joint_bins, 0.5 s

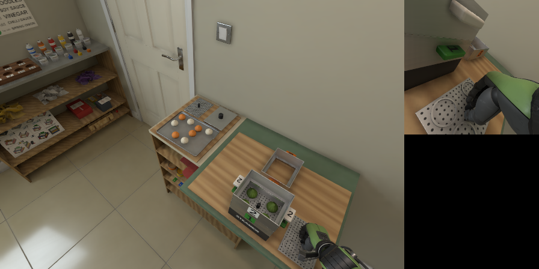R joints -36 39 100 -34 57, 279 -401 29, 1 0 -100, 90 -43 1, 14, tips 15 32 124, 23 61 125, 6 61 125, -10 40 66. Torso joints 868. Base. Camera 128 -9 822, 67 -8 -74, -11 -99 0

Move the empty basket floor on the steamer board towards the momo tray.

128 128 128 128 128 0 129 133 127 128 124 127 128 125 127 128 128 127 128 128 128 128
